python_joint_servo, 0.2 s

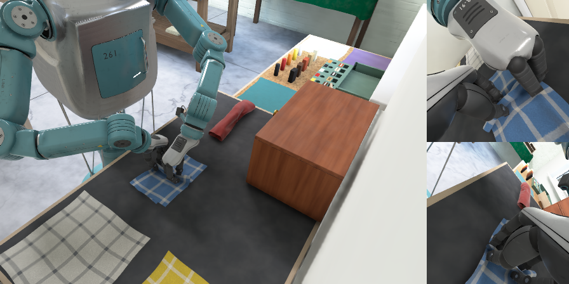R joints 42 41 -47 107 75 -70 -49, 432 -130 16, 11 0 -99, -3 100 0, 1, tips 14 33 124, 20 49 125, 4 49 126. L joints 75 -2 -84 59 85 -50 -36, 505 -130 16, 5 0 -100, -3 100 0, 0, tips 15 -38 126, 20 -54 126, 4 -52 126. Torso joints 275. Base. Camera 925 -550 687, -43 61 -67, 78 62 6
right.servo_j([0.738, 0.712, -0.819, 1.871, 1.302, -1.216, -0.854])
right.gripper.move(0.001)
right.move_thumb(0.014, 0.033, 0.124)
right.move_index(0.020, 0.049, 0.125)
right.move_middle(0.004, 0.049, 0.126)
left.servo_j([1.308, -0.032, -1.463, 1.028, 1.476, -0.875, -0.634])
left.gripper.move(0.000)
left.move_thumb(0.015, -0.038, 0.126)
left.move_index(0.020, -0.054, 0.126)
left.move_middle(0.004, -0.052, 0.126)
torso.move(0.275)
base.move(0.000, 0.000, 0.000)

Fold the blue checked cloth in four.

right.servo_j([0.734, 0.708, -0.823, 1.863, 1.300, -1.214, -0.856])
right.gripper.move(0.000)
right.move_thumb(0.017, 0.049, 0.120)
right.move_index(0.020, 0.043, 0.122)
right.move_middle(0.005, 0.042, 0.122)
left.servo_j([1.302, -0.041, -1.462, 1.004, 1.481, -0.875, -0.651])
left.move_thumb(0.017, -0.055, 0.120)
left.move_index(0.020, -0.046, 0.123)
left.move_middle(0.005, -0.046, 0.123)
